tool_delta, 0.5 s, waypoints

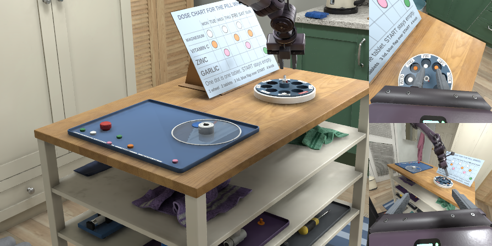R 692 380 1489, -96 23 16, 10 -28 96, 110. L 310 464 1707, 18 82 55, 96 -3 -28, 28. Base. Camera 564, -1 36 93, 100 4 0

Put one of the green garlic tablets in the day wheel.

R500500500500500500500 L390381415520491468497 B500500500
